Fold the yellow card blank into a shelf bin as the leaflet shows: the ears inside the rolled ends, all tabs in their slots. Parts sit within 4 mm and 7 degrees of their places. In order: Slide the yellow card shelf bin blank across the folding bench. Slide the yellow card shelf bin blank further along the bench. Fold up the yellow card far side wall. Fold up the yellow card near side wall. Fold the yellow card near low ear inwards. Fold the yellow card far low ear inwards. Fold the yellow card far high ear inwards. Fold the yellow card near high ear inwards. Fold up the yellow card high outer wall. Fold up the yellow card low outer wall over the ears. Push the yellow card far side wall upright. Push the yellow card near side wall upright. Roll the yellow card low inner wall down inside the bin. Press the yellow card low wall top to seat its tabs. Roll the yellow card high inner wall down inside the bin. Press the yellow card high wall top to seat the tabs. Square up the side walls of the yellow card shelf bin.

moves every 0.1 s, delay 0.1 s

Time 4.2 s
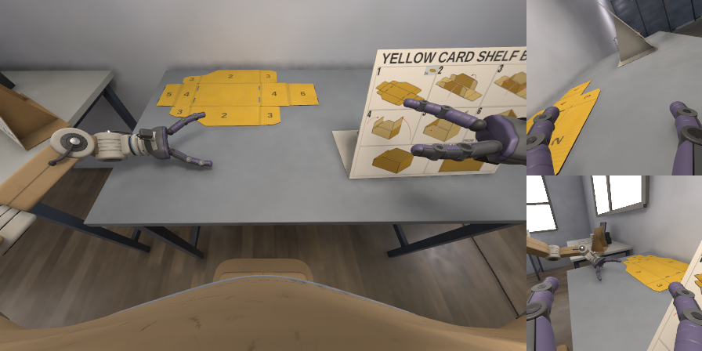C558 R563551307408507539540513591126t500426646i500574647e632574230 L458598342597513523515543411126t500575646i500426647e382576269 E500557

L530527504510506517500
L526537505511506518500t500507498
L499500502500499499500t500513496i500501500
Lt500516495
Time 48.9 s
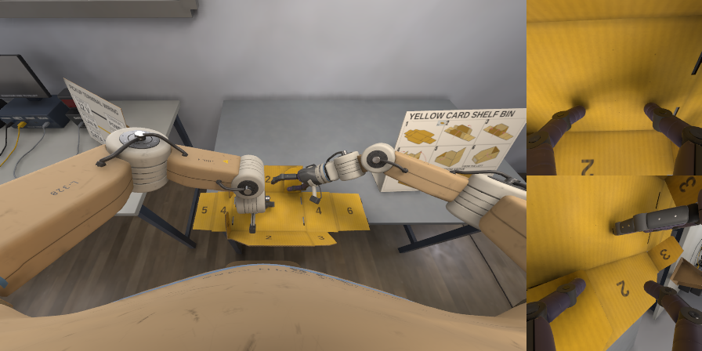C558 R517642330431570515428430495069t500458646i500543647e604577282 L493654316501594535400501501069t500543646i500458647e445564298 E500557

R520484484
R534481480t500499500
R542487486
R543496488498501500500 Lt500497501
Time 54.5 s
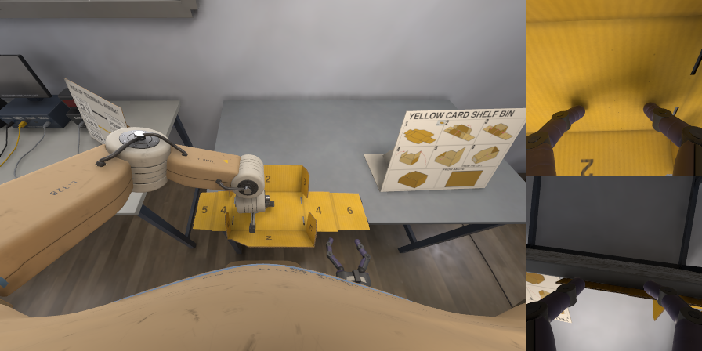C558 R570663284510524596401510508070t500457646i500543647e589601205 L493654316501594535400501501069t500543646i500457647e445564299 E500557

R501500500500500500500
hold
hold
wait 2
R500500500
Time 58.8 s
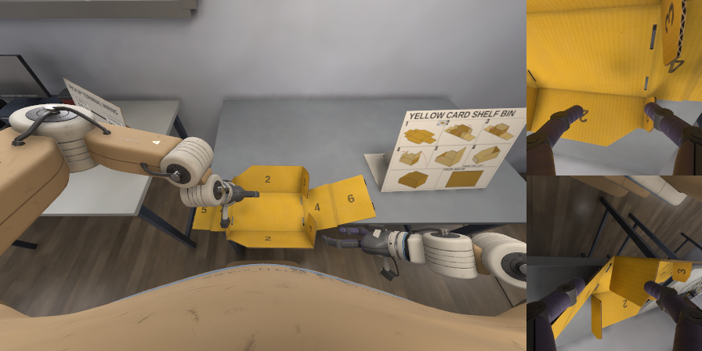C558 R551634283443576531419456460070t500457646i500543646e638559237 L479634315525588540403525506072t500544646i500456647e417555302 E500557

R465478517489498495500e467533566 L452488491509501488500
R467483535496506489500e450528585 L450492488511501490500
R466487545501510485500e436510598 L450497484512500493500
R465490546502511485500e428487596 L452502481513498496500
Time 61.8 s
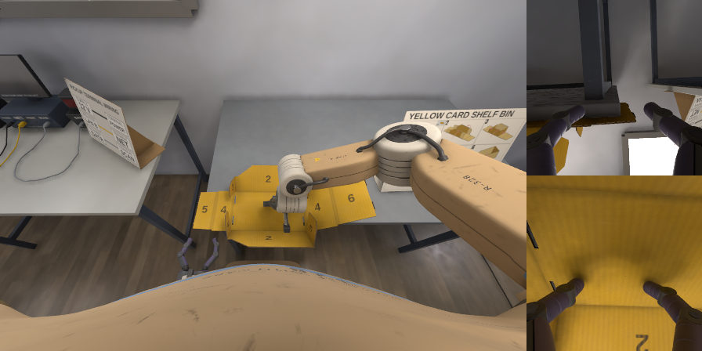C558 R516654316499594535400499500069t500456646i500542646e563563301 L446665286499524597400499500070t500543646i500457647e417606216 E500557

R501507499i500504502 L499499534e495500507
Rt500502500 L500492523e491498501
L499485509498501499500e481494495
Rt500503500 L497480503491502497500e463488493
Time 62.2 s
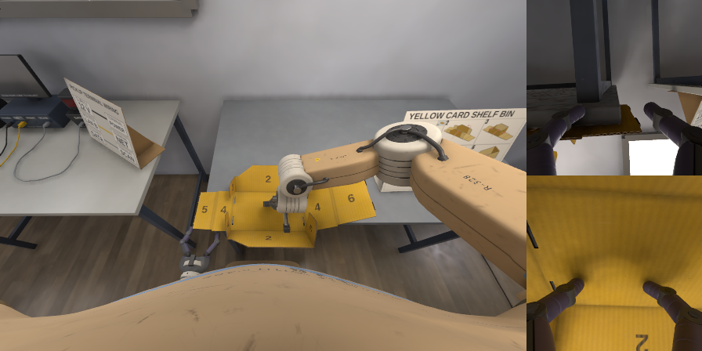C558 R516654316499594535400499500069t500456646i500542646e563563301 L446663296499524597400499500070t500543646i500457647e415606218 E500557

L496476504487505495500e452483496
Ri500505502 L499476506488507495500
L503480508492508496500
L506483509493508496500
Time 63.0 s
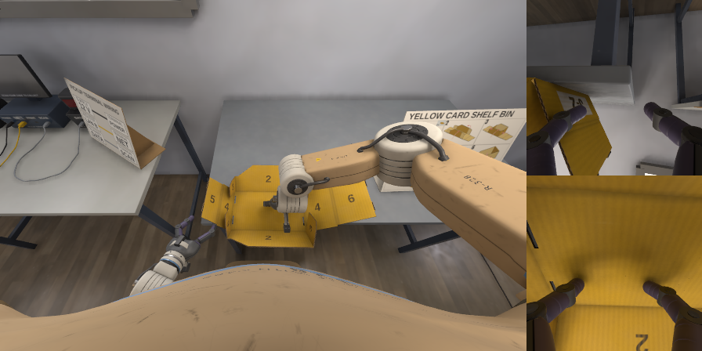C558 R516654316499594535400499501069t500456646i500542647e563563301 L449650301522548585402512518068t500544646i500459646e389595222 E500557

Ri500506501 L516490504493510495500i500497500
L517493503493509496500i500496500
L519495502493509497500
Ri500506501 L520496502493509497500i500495500
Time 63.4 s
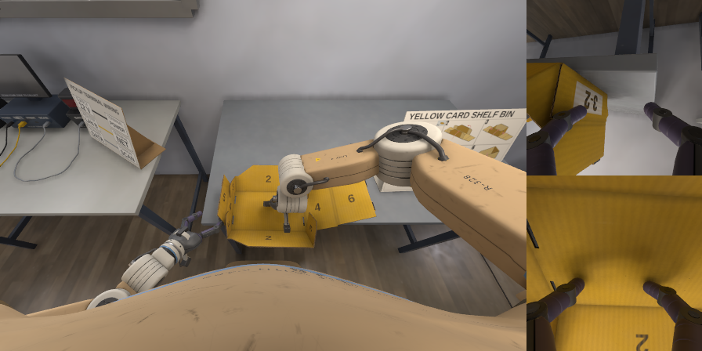C558 R516654316500594535400499501069t500457646i500543647e563563301 L456647302536555576407520530068t500544646i500459646e382591229 E500557

Rt500502500 L518497502493507497500
Ri500506501 L511498501i500495500
R501502498 L500500499i500495500
R501487498 L481504496500501500500i500495500
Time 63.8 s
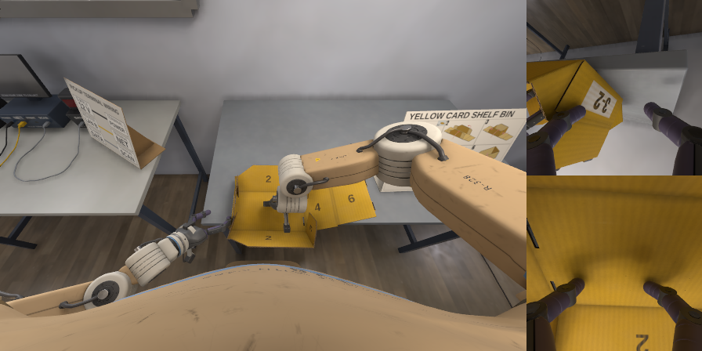C558 R516654316500594535400499501069t500457646i500543647e563563301 L461646302543559568410525535069t500544646i500458646e380590234 E500557

R498472499499501501500t500493500i500515500e497477508 L466510491
R493465499496504505500t500478500i500519499e501467511 L463516480
R491467499493507509500t500468499i500526498e509471509 L469512472499500500500t500492500i500507500
R490471499491509512500t500465492i500530491e518480506 L480485477495499500500t500490500i500512500
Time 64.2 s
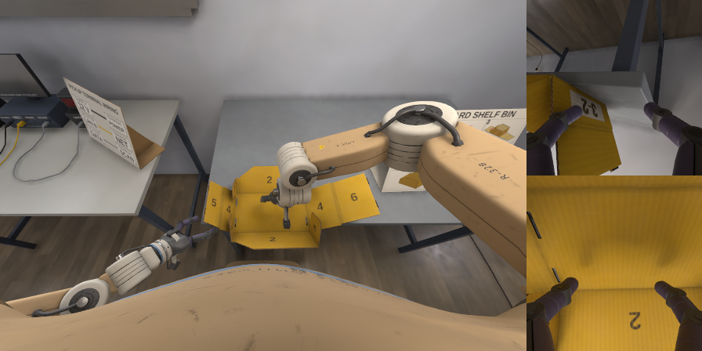C558 R514644315496595531400494505101t500443647i500561647e563555302 L448651296544559568410526536073t500543646i500454647e374582231 E500557

R490473499491509512500t500466482i500534483 L490458490491499500500t500495500i500512500
R490473498492510513500t500475483i500526484 L496446505490500500500t500496500i500505500
R490475496492510512500t500484487 L500447517490500500500i500502500
R492478495493509511500t500494495 L505455527490500500500t500490498i500512498
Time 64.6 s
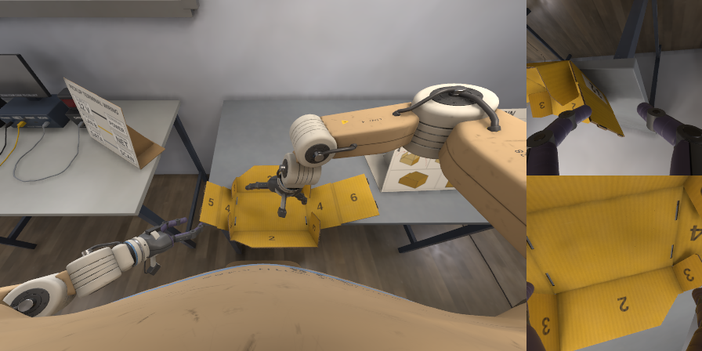C558 R509633315483596521404478520126t500403630i500597632e571549304 L444635294544567560410530532053t500535646i500465647e365568233 E500557

R492479494493509511500i500503498 L507462535490500500500t500497499i500503499
R493481493493510511500 L509471542490500500500t500502500i500499500
R494482491493511512500 L511476549489499501500
R494483489494511512500 L514483553489499501500e528503567
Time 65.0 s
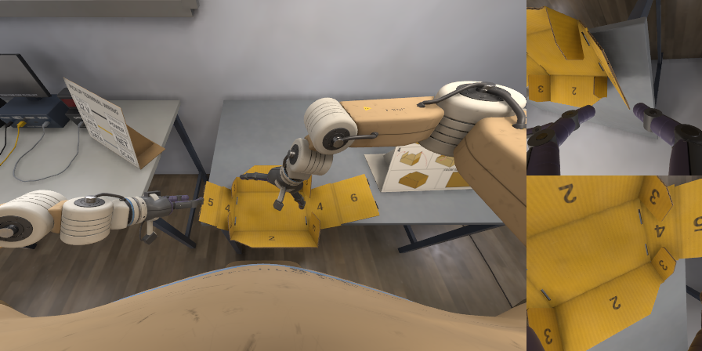C558 R505624313470594515413467536126t500399627i500601630e577547304 L447621309544574551410535527047t500532646i500469646e363561249 E500557

R494485488494512511500 L518488554489499501500
R495487487494512511500 L523495552489500501500
R495489485494512511500 L526501550488500501500
R496492484494513511500 L530508546489500501500
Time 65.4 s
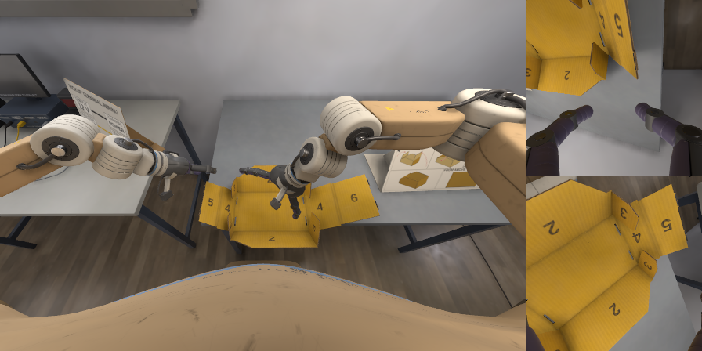C558 R502619308457590513427458553126t500399627i500601629e584549303 L455619331543582538410538521050t500533646i500467646e376562274 E500557

R497494484495513510500 L532514543490499501500
R498497483495513509500 L534521537490499501500
R498499481495514509500 L536528532490499500500
R498503481496515509500 L537534524490499500500
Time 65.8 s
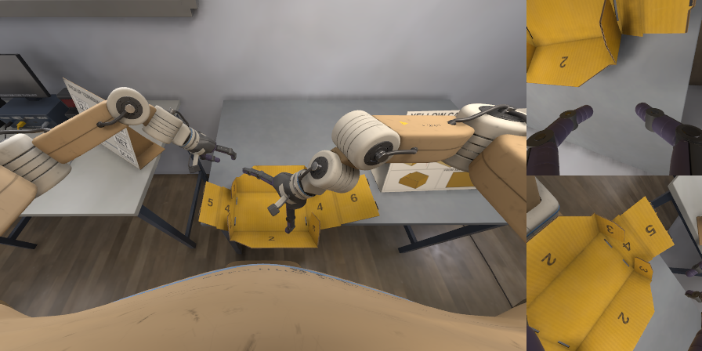C558 R500617301448584515445454570126t500399627i500601629e589554300 L468626348543587524410540514050t500533646i500467646e397563291 E500557

R498505482496514508500 L536536517491499501500
R499505485497510506500 L528529508494499501500
R499505489498507504500 L519521502496499501500
R498504492499506503500 L513517499497500500500
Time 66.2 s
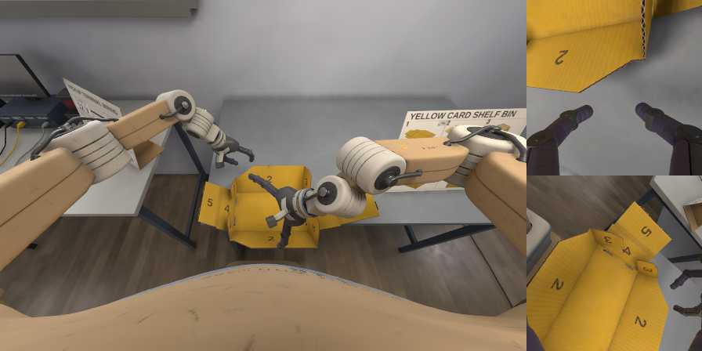C558 R499619295443579521463453580126t500399627i500601629e590562297 L481639354542590513409542508050t500533646i500467646e422562299 E500557

R498504493499506502500 L513517498497500500500e543493501
R499504493499506502500 L513517497497499500500e549493498
R499509491498508503500e504514492 L508509500e541496497
R498515488497512505500e507525484 L503500501e522498496
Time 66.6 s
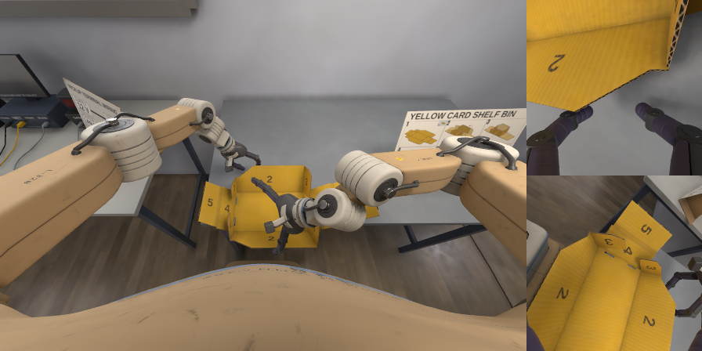C558 R499621293442578525473453584126t500399627i500601629e591566295 L486647354543590508410542505050t500533646i500467646e440560300 E500557

R498521489497515506500e511535474 Le506500499
R498525493498516505500
R499528498498516504500
R501528503498517504500
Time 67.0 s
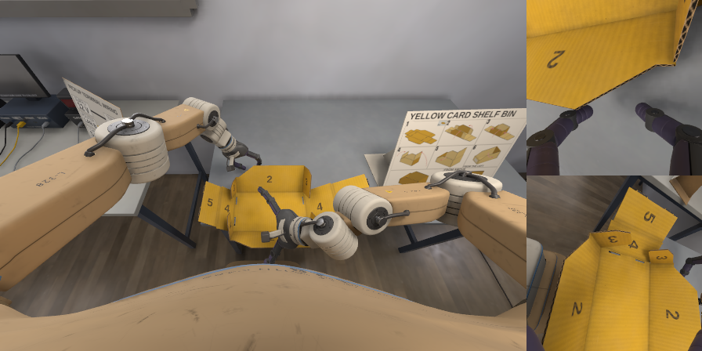C558 R498631290443575534494456590126t500399627i500601629e594579285 L487647355542590509409542505050t500533646i500467646e445560299 E500557

R503521505499513503500
R503509503500506501500
hold
R499499500 L499498497
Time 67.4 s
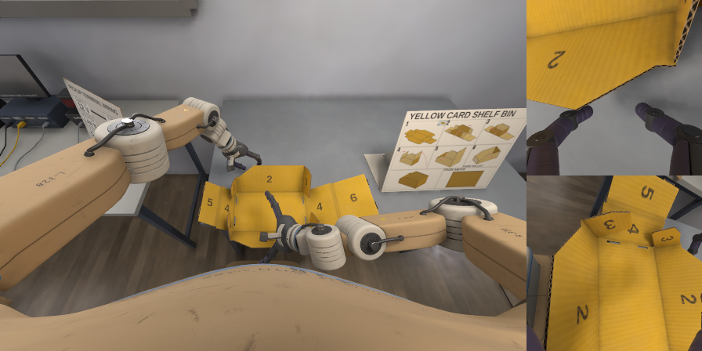C558 R499639291447575540509458590126t500399627i500601629e597587276 L487647355542590509409542505050t500533646i500467646e444560299 E500557

hold
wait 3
R499499498
R499499497
hold
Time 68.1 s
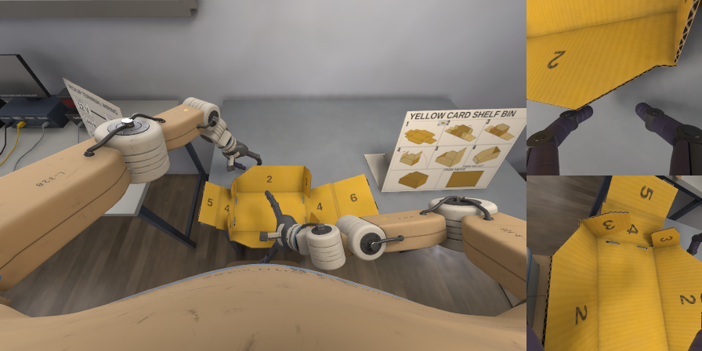C558 R499639291447574540509458590126t500399627i500601629e597587276 L487647355542590509409542505050t500533646i500467646e445560299 E500557

hold
R500498500 L499499494
R502492509 L501497486499500500500
R505486520 L502491480
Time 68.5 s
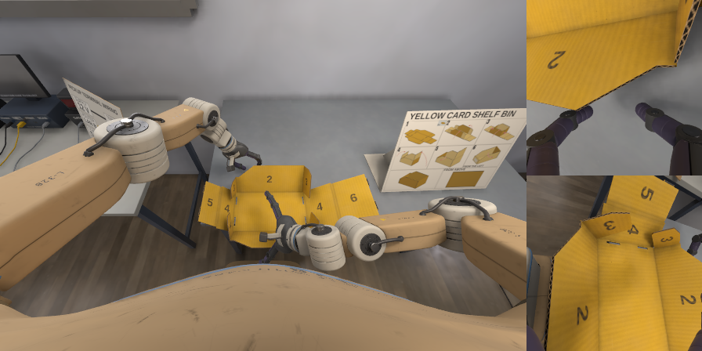C558 R499638291446574540509458590126t500399627i500601629e597587276 L487647354542590509409542505050t500533646i500467646e443560299 E500557

R506484525 L501486479
R505485522e501484516 L501486479501501500500
R503487519t500501500e498484516 L501487480
R501489517e497487514 L501488481
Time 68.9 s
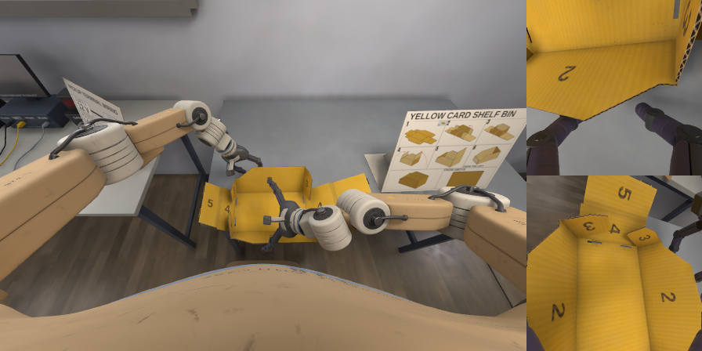C558 R501633300446574540509458590126t500399627i500601629e598583280 L488643347542590509409542505050t500533646i500467646e427563299 E500557

R499490516e496489512 L501490482i500500501
R499492514 L500492483
R500493515 L500493483
R500495514 L500495483
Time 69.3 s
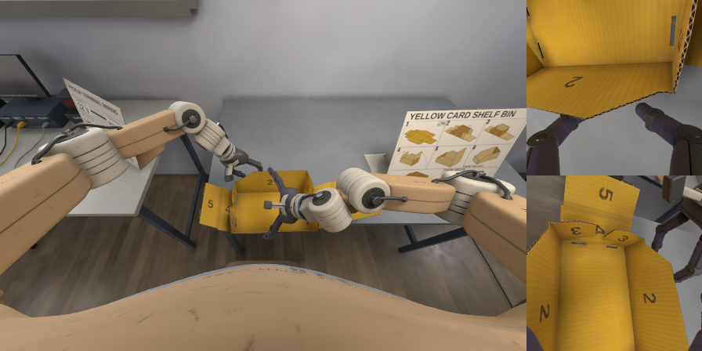C558 R501629307446574540509458590126t500399627i500601629e597578285 L488640340542590509409541505050t500533646i500467647e420565298 E500557

R500496513t500501501 L500496485e493508495
R499502511494500501500 L500497489e497506497
R499509507486500502500
R500513505481500502500
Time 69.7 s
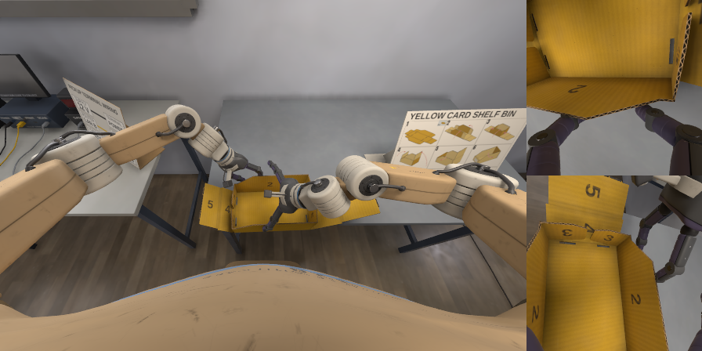C558 R501628313446575538509461591126t500399626i500601629e596575287 L488638335542590509409542505049t500533646i500467647e416567297 E500557

R500514503480499501500 Li500499499
R500514501480499501500
R500514500481499502500t500501501i500496503
R501510499487500502500t500500501i500487509
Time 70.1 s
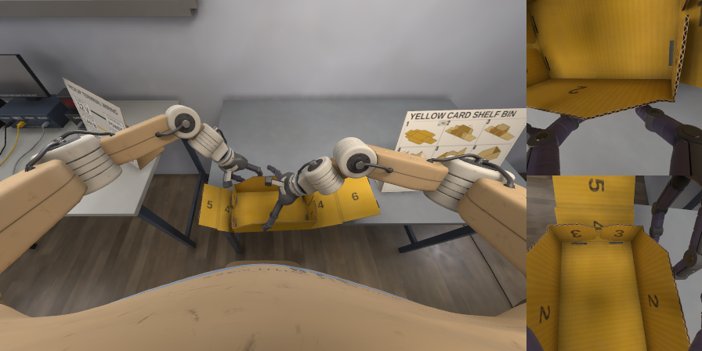C558 R501634314444581515509488599126t500399626i500601629e593574290 L488638334542590509409542505049t500533646i500468646e416567296 E500557

R501503498494500501500i500487508
R501499496t500502501i500501499
R501499495t500506504i500501499 L499498499
R502499495 L490499508
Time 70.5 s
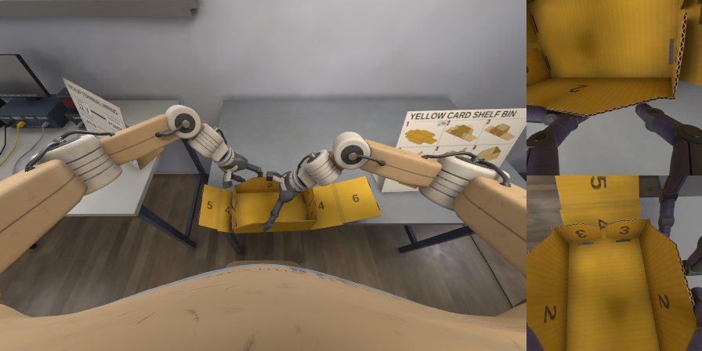C558 R501637314442582505509500600126t500398626i500593635e592573290 L488638334542590509409542505050t500533646i500467646e416567296 E500557

R502498496t500505504i500496502 L478498518
R502498496t500504503i500494504 L467492519501500498500
R501498496i500494504 L459485514502500497500
Ri500494504 L454482508502500496500
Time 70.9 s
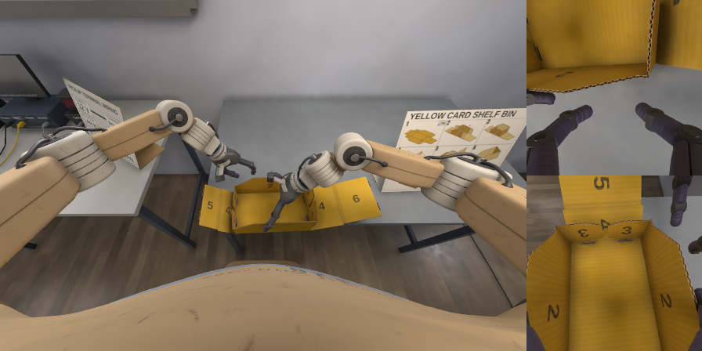C558 R502636312443582505509500600126t500403630i500594634e593574290 L480637340543590509410543506050t500533646i500467646e412565296 E500557

Rt500502502 L453483503502500495500
Rt500502502 L452486498502501495500
Rt500503502 L452490493502501496500
Ri500495503 L452494487502500496500
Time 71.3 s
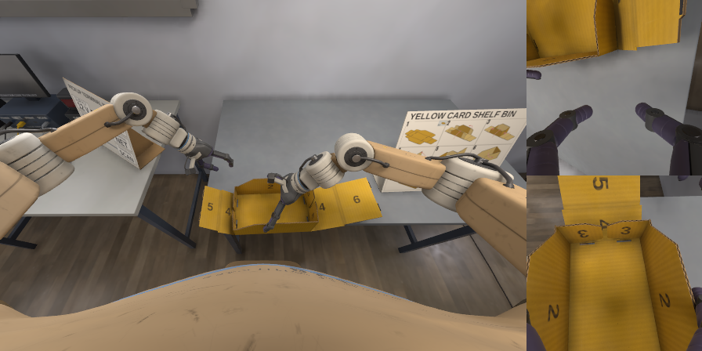C558 R502636312443582505509500600126t500404631i500592635e593574290 L461631342549587512413548508050t500533646i500467646e396562291 E500557

Rt500503502 L454498482502500495500
R501499504 L456503478502501495500
R501499511t500503503i500494503 L460509474502501496500
R501499516e493492507 L468518470502501496500
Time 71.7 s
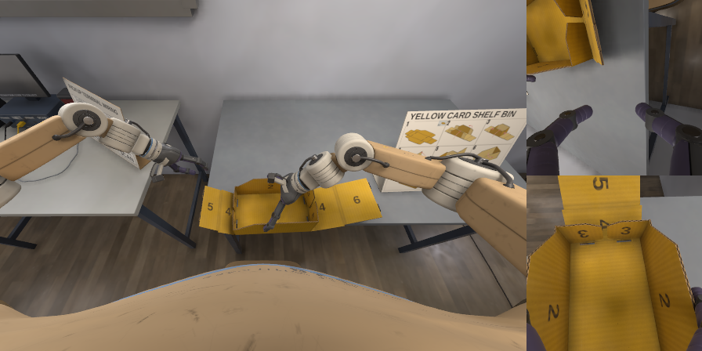C558 R503636312443582505508500600126t500405631i500591636e593573290 L441630336554583514416553510050t500533646i500467646e380562279 E500557

R500499516t500504503 L479526468502501496500
R501499517 L498533474501500495500
R501499516 L515537481502500495500
R501500511t500504503 L517526490
